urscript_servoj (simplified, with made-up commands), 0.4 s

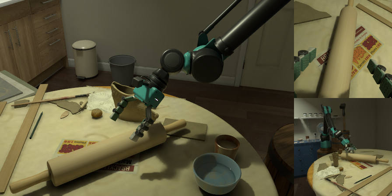R joints -56 29 139 31 56 133, 528 616 854, -3 71 -70, 100 5 0, 116. Camera -123 908 1366, 75 -44 -49, -50 -87 1
servoj([-0.9688, 0.5003, 2.4173, 0.5478, 0.9693, 2.3175])
rq_move(0)

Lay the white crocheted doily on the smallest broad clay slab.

servoj([-0.9747, 0.5458, 2.4585, 0.5443, 0.9664, 2.3236])
